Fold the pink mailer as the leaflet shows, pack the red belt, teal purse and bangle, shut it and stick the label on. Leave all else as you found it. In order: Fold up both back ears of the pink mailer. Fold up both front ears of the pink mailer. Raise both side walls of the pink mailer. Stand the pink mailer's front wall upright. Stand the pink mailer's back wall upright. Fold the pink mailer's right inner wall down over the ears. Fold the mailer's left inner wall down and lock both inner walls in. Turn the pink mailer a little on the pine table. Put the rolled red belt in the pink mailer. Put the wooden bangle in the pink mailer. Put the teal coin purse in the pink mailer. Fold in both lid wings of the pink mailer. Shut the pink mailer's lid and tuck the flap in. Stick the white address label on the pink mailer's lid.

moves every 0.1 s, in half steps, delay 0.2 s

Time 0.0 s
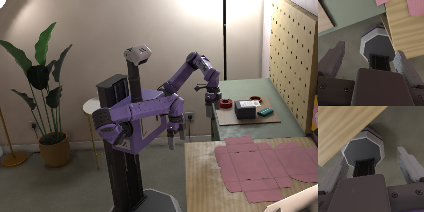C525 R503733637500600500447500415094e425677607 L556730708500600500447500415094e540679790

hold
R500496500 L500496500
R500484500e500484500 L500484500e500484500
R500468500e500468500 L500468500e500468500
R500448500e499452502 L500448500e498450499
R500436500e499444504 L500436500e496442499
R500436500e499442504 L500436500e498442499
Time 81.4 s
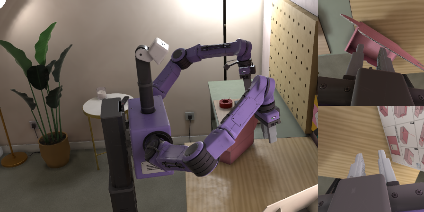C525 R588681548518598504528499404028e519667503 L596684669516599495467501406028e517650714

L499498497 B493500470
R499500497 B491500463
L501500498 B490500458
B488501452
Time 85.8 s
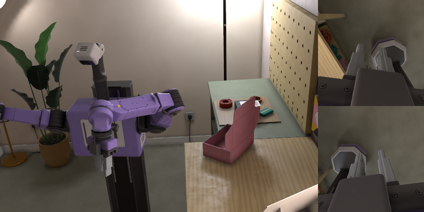C525 R320682555500598482400499498028e294668633 L436684516491599487417500556028e499650581

B462500512
B455500514
B449499515
B443499515
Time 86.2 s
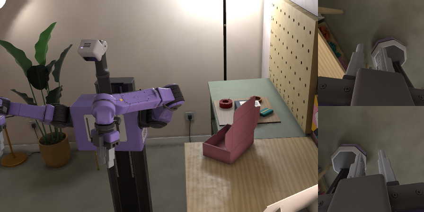C525 R322682569500598482400499498028e296668646 L438684530491599487417500556028e500650592

B438498514
B434498513
B431498512
B428498511
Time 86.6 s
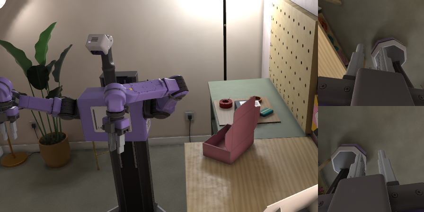C525 R329682591500598482400499495028e300668666 L445684555492599486416500554028e505650617

B427498510
B426498509
B426498508
B427498507
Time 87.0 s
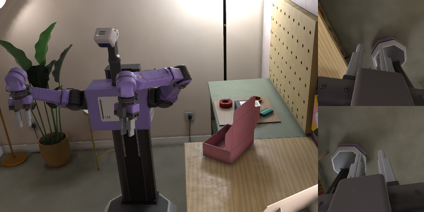C525 R335681618501598482400499493028e305668692 L453684585492599486414500552028e511650649

B430498506
B433498504
B437498504
B442499503
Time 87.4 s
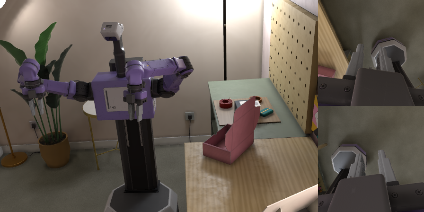C525 R341681646501598482401499490028e309668719 L459683617492599486413500549028e516650682

B448499502
B453499502
B460499503
B467499501
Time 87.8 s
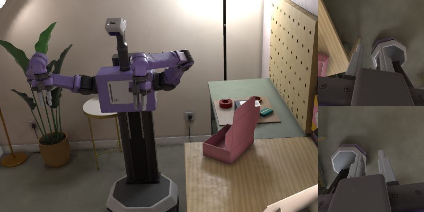C525 R344681669501598482401499489028e311668742 L463683641493599485412501548028e519650708

B475499500
B483499499
B492499500
B499499503
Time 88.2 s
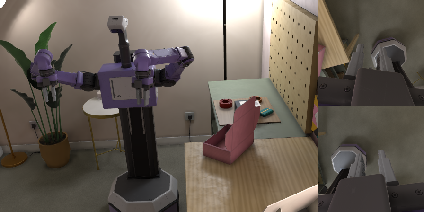C525 R346681681501598482401499488028e312668755 L465683654493599485412500548028e521650723

R500502496 B503499510
B505499520
B507499530
R504498500 L504500501 B509500538
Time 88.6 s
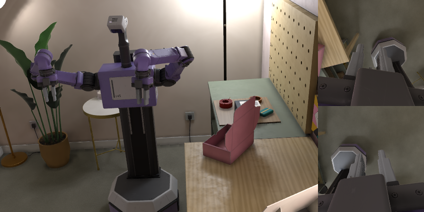C525 R347682680502598482401499487028e313668757 L466684654493599486412501547028e521650725

L504500501 B511500546
B513500553
B516500559
R503500499 L503500499 B518500567
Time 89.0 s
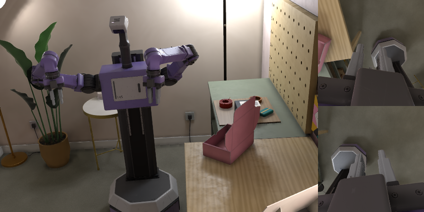C525 R360681667504598482403499476028e317668741 L482683655495599485407501537028e528650730

B519501574
L504500500 B520501580
B521501584
L503500503 B522501587
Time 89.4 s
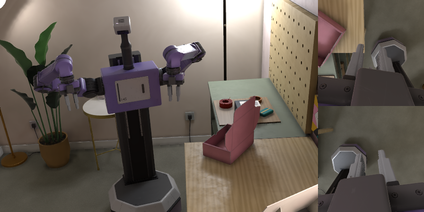C525 R386682648507598483409499459028e329668714 L507683658497599484402501519028e538650740

R502500501 B523502591
B524502592
B524502592
B523502591
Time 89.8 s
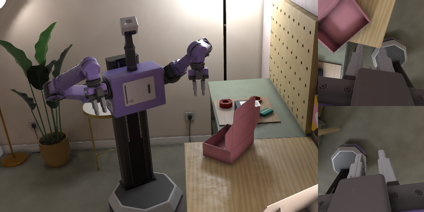C525 R423682631511598485421499438028e352668682 L539683670501599484400501495028e549650756

B523502590
B523502587
B522502583
B520502579
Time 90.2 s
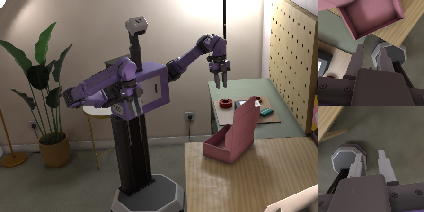C525 R465682623514598488439499421028e384668655 L568684689505599485404500471028e556650776

B519502573
B518502567
R497498501 B516502559
B514501551
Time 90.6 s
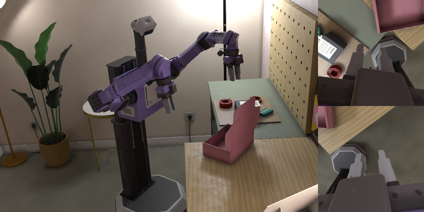C525 R503682625516598492458499409028e417668638 L589684712508599486413500451028e558650795

R496498499 L498500499 B512501542
L497498497 B509501535
B507501526
R496500500 B505501517
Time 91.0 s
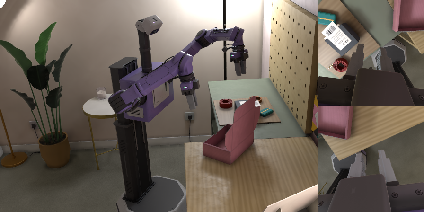C525 R527681631517598494471499404028e442668631 L599684729510599487421500439028e557650808

R494500498 L497498497 B503501508
hold
R496500499
hold
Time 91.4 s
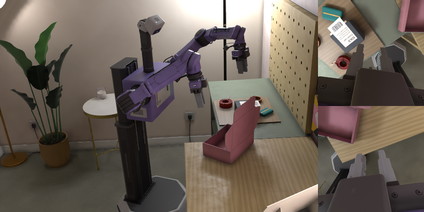C525 R534681633517598495475499403028e451668629 L602684734511599488424500435028e556650812

hold
hold
L498524533504510501500 B500500500
L496550567507520503500
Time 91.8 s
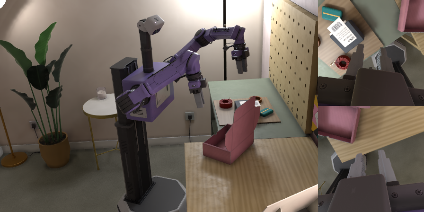C525 R533681633517598495475499403028e451668629 L602683734511599488424500435028e556650812

L493576604513532505500
L493592626515538506500e512552609
L493600636517542506500e508562614
L492604640518544505500e502570614
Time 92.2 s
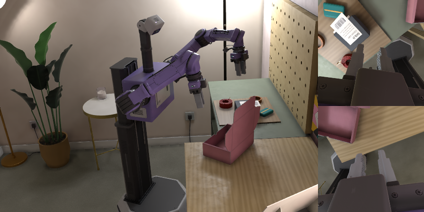C525 R533682633517598495475499403028e451668629 L601691744508599491417502444028e557652819

L490604639519544505500e493572609
L489604641519544505500
L491604642519544507500
L491606642519544507500
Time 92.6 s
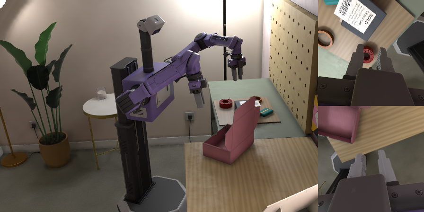C525 R533682633517598495475499403028e451668629 L600705763505600498408504462028e558662837

L492606640519544507500
L492608638519544505500
L494612635518542505500
L492614628517538506500
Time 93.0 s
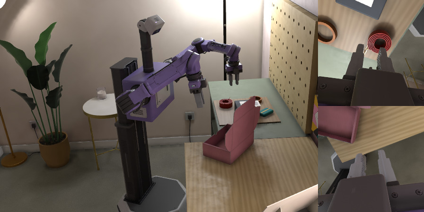C525 R533681633517598495475499403028e451668629 L599723787502600507401503488028e554674853

L496606607513530505500
L496592584511524504500
L498562551
hold
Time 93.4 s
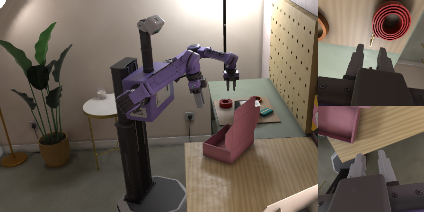C525 R533681633517598495475499403028e451668629 L598741806502599515400501508028e546687864

hold
hold
L499500502
hold
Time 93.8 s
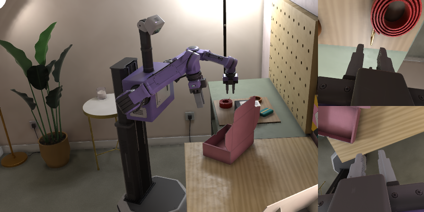C525 R533681633517598495475499403028e451668629 L598746811502599517401500513028e543691867

L499506502
L499532504500502500500
L497562507500504500500
L498580510
L499578513501504498500
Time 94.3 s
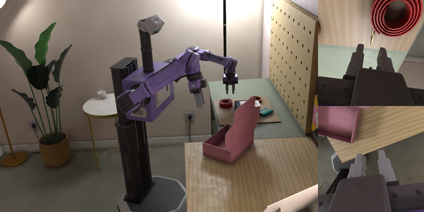C525 R533681633517598495475499403028e451668629 L598747811502599517401500513028e543691867

L501556509
L500530506
L499512502
hold
